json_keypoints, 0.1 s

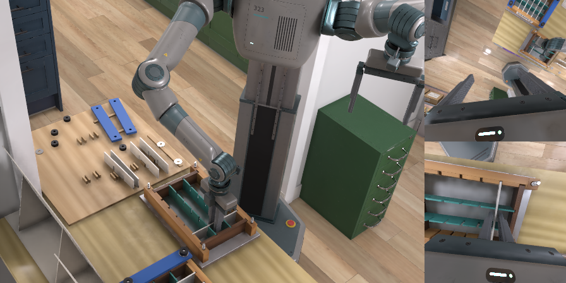R 611 -25 908, -1 0 -100, 59 81 -1, 16. L 577 360 1453, 0 0 -100, 0 -100 0, 128. Base. Camera 1837 225 2320, -74 -17 -65, -28 96 7
{"right": {"points": [611.6, -25.0, 1027.8, 600.2, -40.1, 907.9, 621.7, -10.9, 907.7]}, "left": {"points": [576.9, 360.2, 1573.2, 576.7, 286.0, 1453.4, 576.6, 434.0, 1453.1]}, "base": [0.0, 0.0, 0.000]}

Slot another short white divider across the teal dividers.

{"right": {"points": [611.3, -25.5, 1041.8, 600.0, -40.5, 921.9, 621.5, -11.3, 921.7]}, "left": {"points": [576.6, 360.3, 1573.4, 576.3, 286.1, 1453.5, 576.2, 434.1, 1453.3]}, "base": [0.0, -0.1, 0.000]}
